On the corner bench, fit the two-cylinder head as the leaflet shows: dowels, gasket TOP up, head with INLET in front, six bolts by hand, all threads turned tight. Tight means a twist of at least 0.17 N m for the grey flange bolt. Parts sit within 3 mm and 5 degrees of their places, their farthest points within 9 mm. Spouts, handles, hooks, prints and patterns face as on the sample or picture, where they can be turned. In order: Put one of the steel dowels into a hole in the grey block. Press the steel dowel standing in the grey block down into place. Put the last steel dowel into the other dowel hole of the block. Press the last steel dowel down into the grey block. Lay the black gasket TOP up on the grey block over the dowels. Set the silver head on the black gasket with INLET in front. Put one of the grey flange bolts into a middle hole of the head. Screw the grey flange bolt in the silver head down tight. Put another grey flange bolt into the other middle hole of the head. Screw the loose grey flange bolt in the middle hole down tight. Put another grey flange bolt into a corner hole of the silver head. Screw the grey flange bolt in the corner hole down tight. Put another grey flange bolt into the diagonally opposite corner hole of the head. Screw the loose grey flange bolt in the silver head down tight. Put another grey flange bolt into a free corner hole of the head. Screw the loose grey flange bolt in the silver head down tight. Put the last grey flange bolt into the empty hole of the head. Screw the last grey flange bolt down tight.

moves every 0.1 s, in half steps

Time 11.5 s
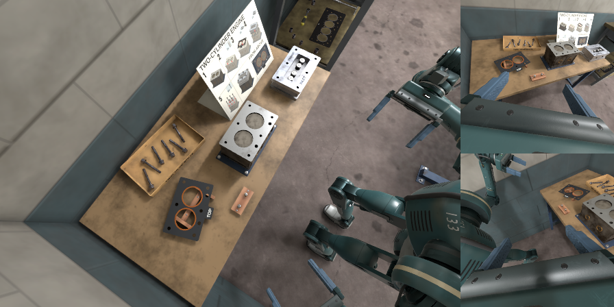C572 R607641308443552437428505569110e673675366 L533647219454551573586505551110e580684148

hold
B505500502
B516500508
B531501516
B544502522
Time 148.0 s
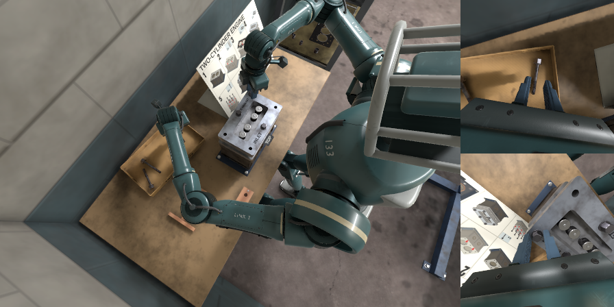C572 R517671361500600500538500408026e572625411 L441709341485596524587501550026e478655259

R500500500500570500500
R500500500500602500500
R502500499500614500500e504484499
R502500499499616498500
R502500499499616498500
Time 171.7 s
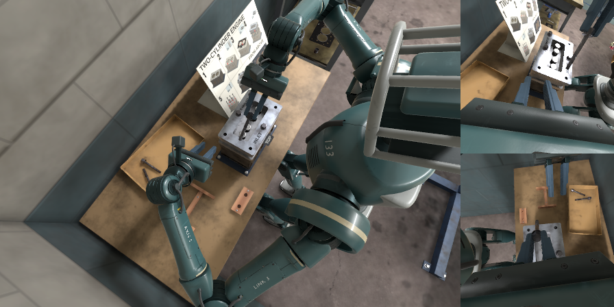C572 R512642322470582452407488536016e570621408 L479659303535564569592489463026e490651202

R503498483541428529500 L415556486473476500500
R504500485540426527500 L416556487471474501500
R505502486538426524500 L416556487470472503500
R503502488537424523500e469480465 L416556487470470503500
R502502486534422519500 L416556487472470503500
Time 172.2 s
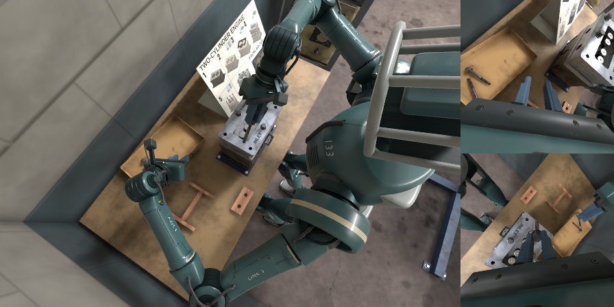C572 R513642317479592467416466459016e560617399 L455675299518581555598483492026e486652208

R502502486533420515500 L416558487474468505500
R502502486532418513500 L416558487475468506500
R503502488531418512500 L419558488478468507500
R503502488529416509500 L419558488479468508500
R502502486526416505500 L417558489480470507500
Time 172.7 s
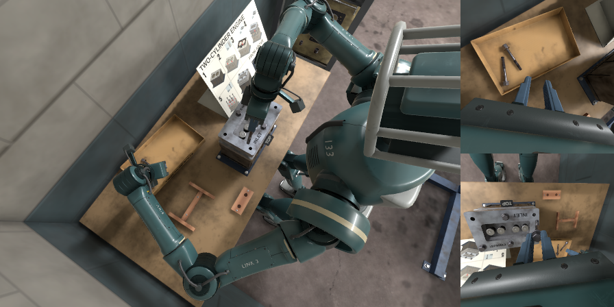C572 R514643314490598483476481405016e551614388 L433691294500593538596490525026e482653217

R501504484524416502500e480482460 L418560491483472507500
R501504484522416499500e487472462 L424558491486474508500
R503506483520418497500e491464462 L431554491489478508500
R502510486515430497500e492474466 L445552493492484506500
R502512489511446494500e490494473 L463546497495490506500
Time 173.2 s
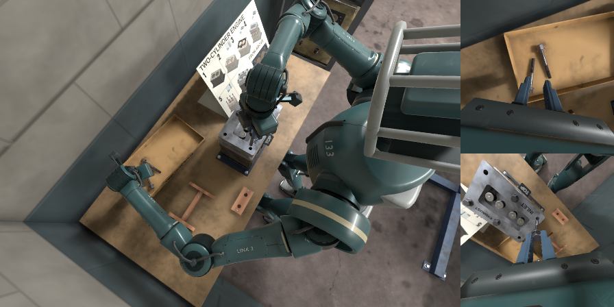C572 R515645310500600498547498412016e547608377 L415706291489596526590498544026e479656229

R501510494508464497500 L480532500
R500506497 L493512500
R502502499
R500500500500500500500 L501500502500500500500
hold
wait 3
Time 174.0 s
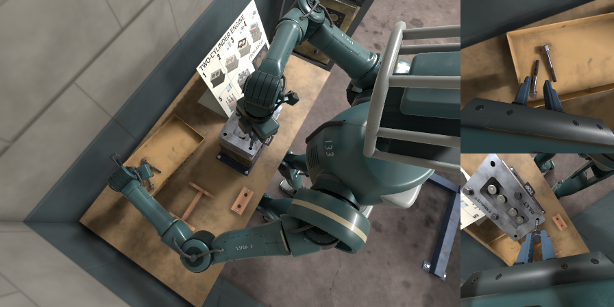C572 R515646309501600500556500417016e546609375 L413709291488596525589500545026e479657231

R502508499
R503516498
R503520498
R503520498
R502522499
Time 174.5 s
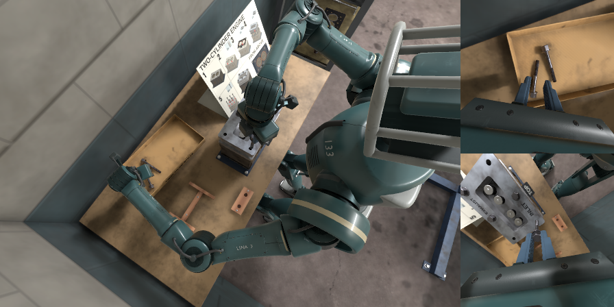C572 R515650308501600500556500417016e545611375 L413709291488596525589500545026e479657231

R500522500500498500500
R500530503500490500500
R504542502500482500500
R501544502502478499500
R501544502500478497500
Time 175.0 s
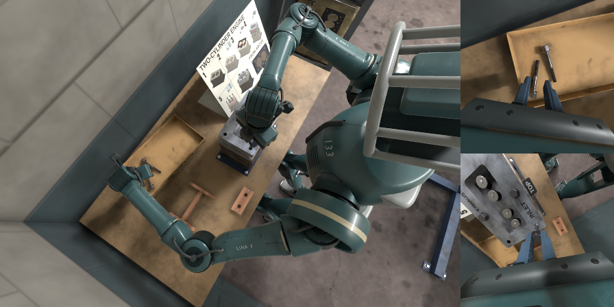C572 R515660309499600500565501424016e544616377 L413709291488596525589500545026e479657231

R501546502500478497500
R501544502502478499500
R501538502502486499500
R501530502
R501516502
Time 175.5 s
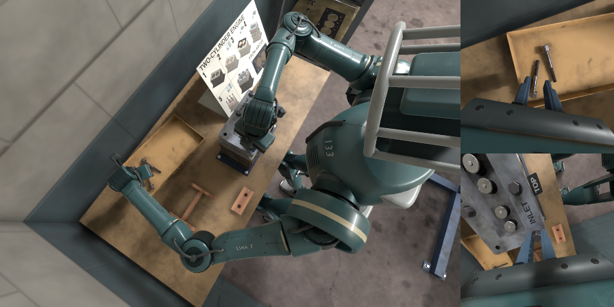C572 R515671309499600500576501435016e543623378 L413709291488596525589500545026e479657231

hold
hold
R502500503500516497500
R501500502500538497500
R503498500500570497500
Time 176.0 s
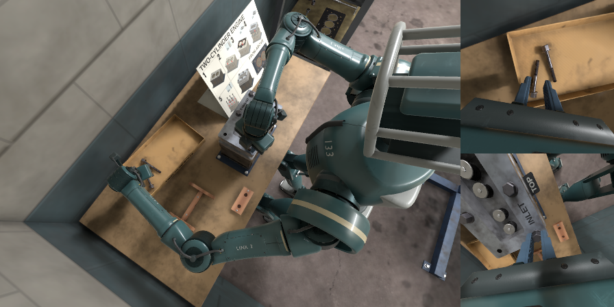C572 R515671309499600500567501425016e543623378 L413709291488596525589500545026e479657231

R502498499500602497500e503478498
R502498499500616497500
R502498499500618497500
R502498499500616497500 L500500500
R502498499499616498500
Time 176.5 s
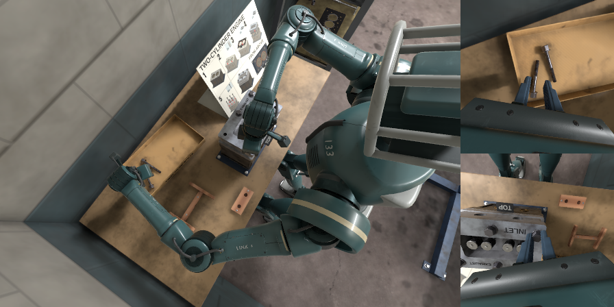C572 R515671309499600501468500405016e544617378 L413709291488596525589500545026e479657231

R502498499499618498500e508472497
R502498499499618498500
R502498499499616498500
R502498499499616498500
R502498499497618500500
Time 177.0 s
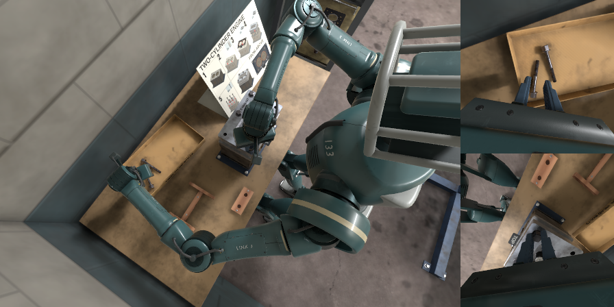C572 R515671309500600501401500487016e546610376 L413709291488596525589500545026e479657231

R500498497497618500500e510470493
R500498497497618500500
R500498497498616501500
R500498497500616500500
R500498497500618500500
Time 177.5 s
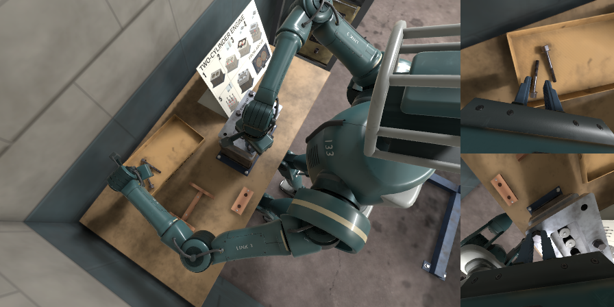C572 R515671309500600501445499584016e549602374 L413709291488596525589500545026e479657231

R500498497498618501500e517462483
R500498497500618500500
R499498498500616500500
R500498500500616500500
R500498500500618500500
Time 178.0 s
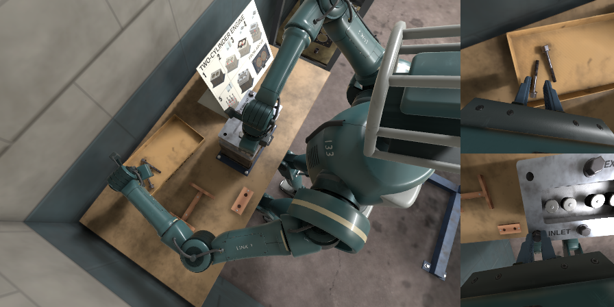C572 R515671309500600500551500586016e553592369 L413709291488596525589500545026e479657231

R500498500500618500500
R500498500502616499500
R500498500502608499500
R500498500500566500500
R500498500500524500500
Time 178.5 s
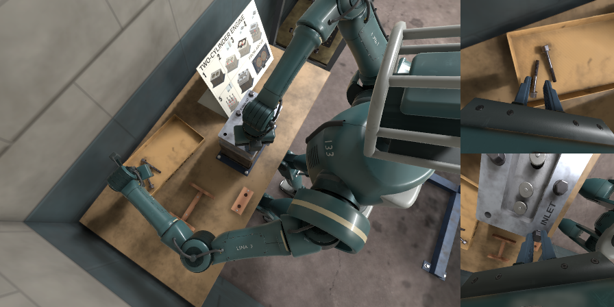C572 R515671309500600500600500507016e558583361 L413709291488596525589500545026e479657231

hold
hold
R500498500502484499510
R500498500500462500500
R502498499500430500500
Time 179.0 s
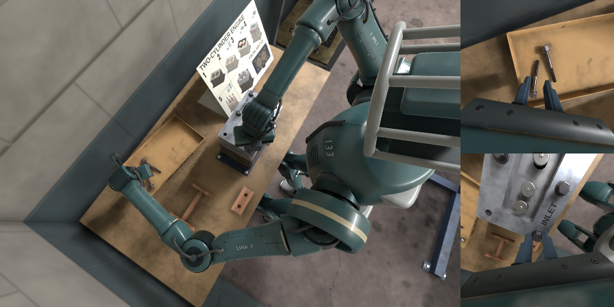C572 R515671309500600500598500519024e557584362 L413709291488596525589500545026e479657231

R503502500500402500500
R500502500500390500500e482530526
R500500500500388500500
R500500500500388500500
R500500500500388500500
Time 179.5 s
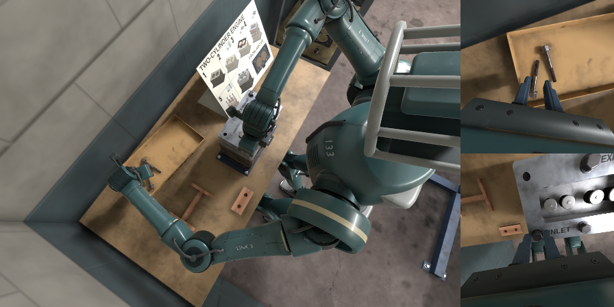C572 R515671308500600500536500593026e552593370 L413709291487596525589500545026e479657231

R498500501500388500500
R500500500500388500500
R500500500498388501500
R500500500498388501500e491528514
R501500502500388500500
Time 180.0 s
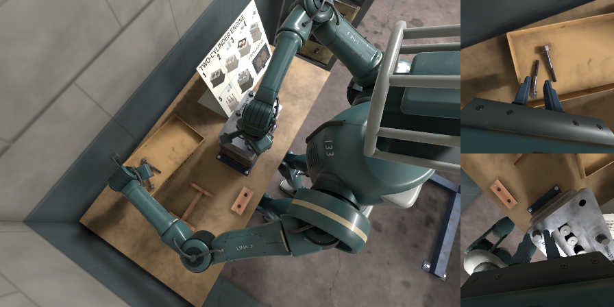C572 R515671309500600500435500576026e548603375 L413709291488596525589500545026e479657231

R502500499500388500500
R500500500500388500500
R500500500500388500500
R500500500500388500500e494522505
R500502500500386500500
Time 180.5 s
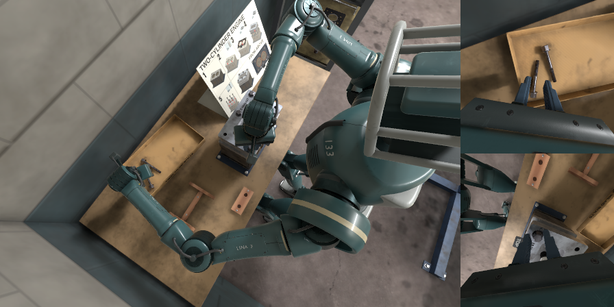C572 R515671309500600501402500480026e546611377 L413709291488596525589500545026e479657231

R500500500500388500500
R500500500500388500500
R500500500500386500500
R500500500500386500500
R500500500500388500500e497516502
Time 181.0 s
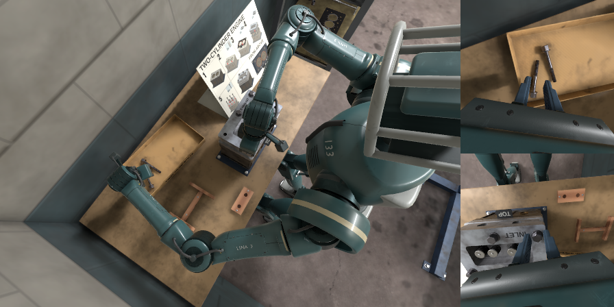C572 R515671309500600501472501404026e544618378 L413709291488596525589500545026e479657231

R500502500500388500500
R500500500500388500500
R500500500500396500500
R500500500500436500500
R500500500500478500500
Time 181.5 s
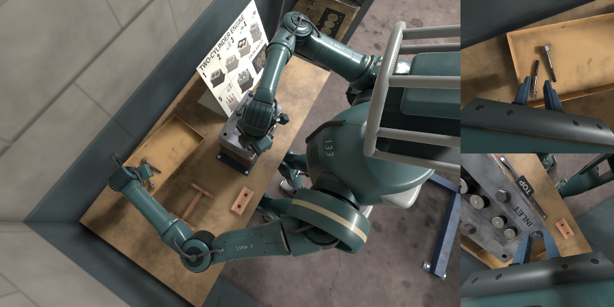C572 R515671309500600500559500419026e543622378 L413709291488596525589500545026e479657231

hold
hold
R500500500500516500474
R500500500500536500500
R500500500500570500500
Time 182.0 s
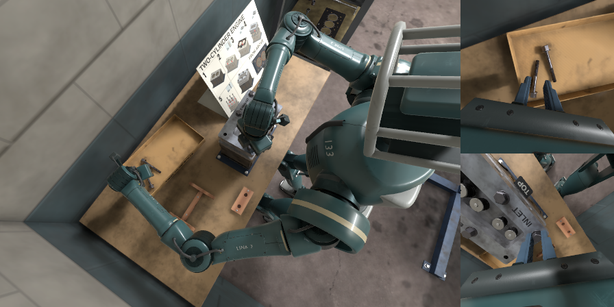C572 R515671309500600500549500413016e543622378 L413709291488596525589500545026e479657231

R502500499500600500500e504478499
R502500499500612500500
R502500499499612498500
R500500500499614498500
R500500500500614500500
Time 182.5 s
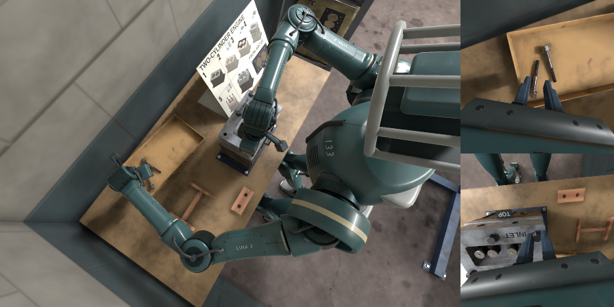C572 R515671309500600500451500413016e544617378 L413709291488596525589500545026e479657231

R500500500500614500500e506474495
R500500500500614500500
R502500499500616500500
R502500499500614500500
R502500499500614500500e508470491
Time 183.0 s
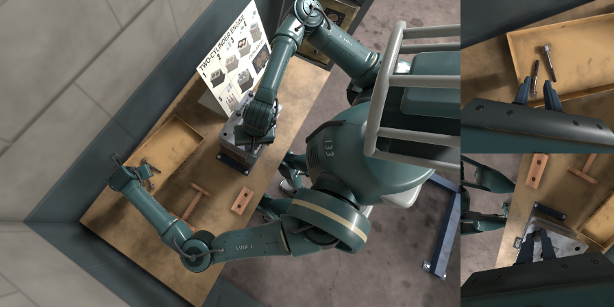C572 R515671309499600500400499503016e546610377 L413709291488596525589500545026e479657231

R502500499499614498500
R502500499499614498500
R502500499502614499500
R502500499499614498500e512466486
R502500499499614498500
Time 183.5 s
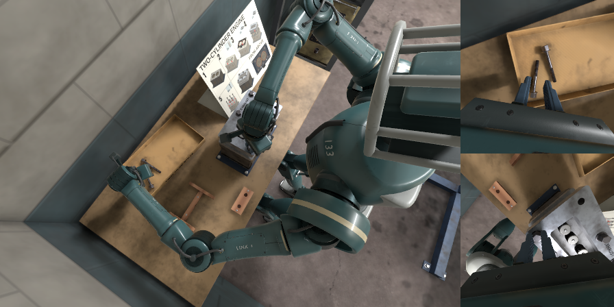C572 R515671309500600500457500590016e549601374 L413709291488596525589500545026e479657231

R502500499502614499500
R502500499500614500500
R502500499500614500500
R502500499502614499500
R502500499499614498500e519462471
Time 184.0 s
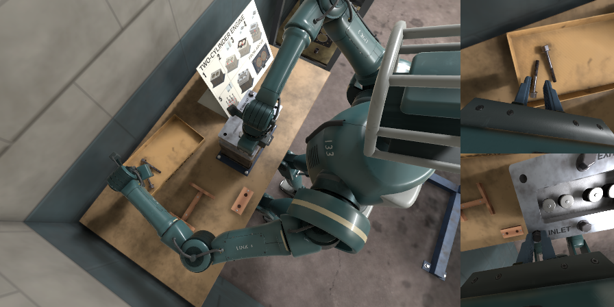C572 R515671309500600500560500580016e553592369 L413709291488596525589500545026e479657231

R502500499499614498500
R502502499502612499500
R502502499502606499500
R502500499500566500500
hold
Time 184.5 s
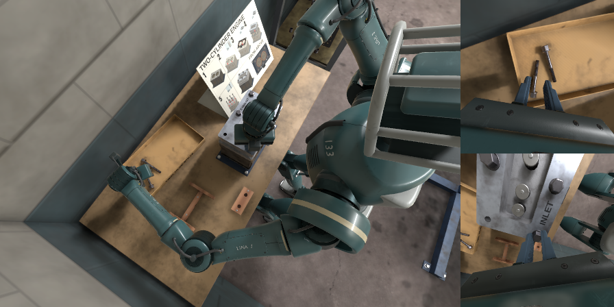C572 R515671309499600500600501499016e558583361 L413709291488596525589500545026e479657231

R502500499499502498500
hold
R502500499500496500510
R502500499500484500500
R500500500499464498500
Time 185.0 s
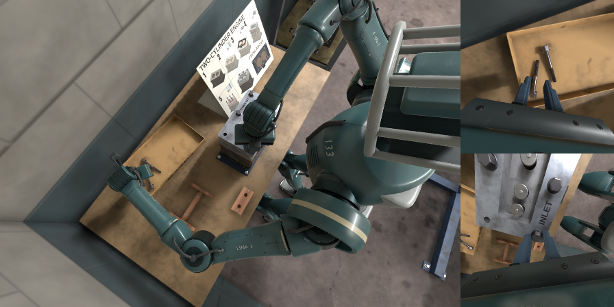C572 R515671308499600500600501503026e558583361 L413709291488596525589500545026e479657231

R498500501499430498500
R497500500500400500500
R498500501500390500500
R500500500500388500500
R500500500500386500500
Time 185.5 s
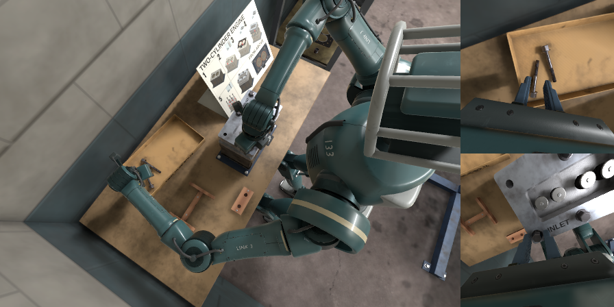C572 R515671309500600500561500579026e553592369 L413709291488596525589500545026e479657231

R500500500500386500500
R498500501498386501500
R500500500498386501500e490530520
R500500500500386500500
R500500500500386500500
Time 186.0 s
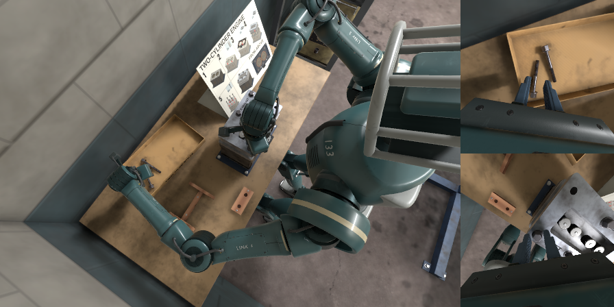C572 R515671309500600500458500591026e549602374 L413709291488596525589500545026e479657231

R500502500500386500500
R500500500498386501500
R500500500498386501500e493524508
R500500500500386500500
R502500499500386500500
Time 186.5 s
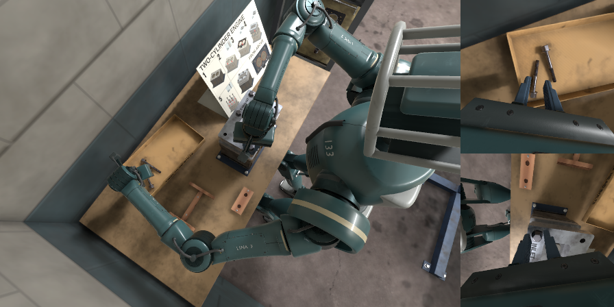C572 R515671309500600500400500504026e546610377 L413709291488596525589500545026e479657231

R500500500500386500500
R500500500500386500500
R500500500500388500500e495518504
R500500500500388500500
R500502500500386500500
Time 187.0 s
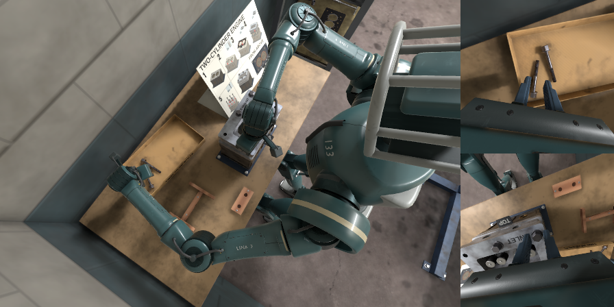C572 R515671309500600500449500414026e544616378 L413709291487596525589500545026e479657231

R500500500500386500500
R500500500500386500500
R500500500500386500500
R500500500500394500500
R500500500500434500500
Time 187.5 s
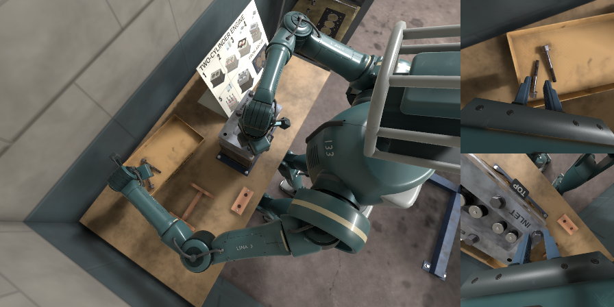C572 R515671309500600500543500410026e543623378 L413709291488596525589500545026e479657231

Re501496502
hold
R500500500500500500500
hold
hold
